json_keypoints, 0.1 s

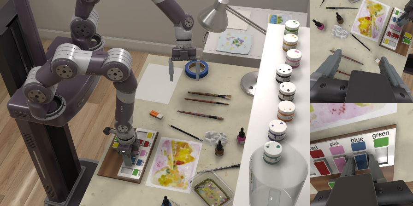R 322 -131 33, -1 0 -100, 2 -100 0, 36. L 474 171 235, 13 -51 -85, -97 -23 -1, 94. Base. Camera 853 -1153 1484, -26 66 -71, 95 30 -7
{"right": {"points": [323.1, -130.7, 152.7, 321.9, -102.6, 32.8, 323.0, -158.7, 32.7]}, "left": {"points": [458.0, 233.1, 337.0, 418.3, 158.1, 234.8, 529.1, 184.7, 235.8]}, "base": [0.0, 0.0, 0.000]}

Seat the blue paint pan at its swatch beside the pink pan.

{"right": {"points": [322.7, -130.4, 168.0, 321.2, -102.4, 48.0, 322.7, -158.5, 48.0]}, "left": {"points": [458.0, 233.1, 337.1, 418.2, 158.1, 234.9, 529.1, 184.8, 235.8]}, "base": [-0.2, 0.0, 0.000]}
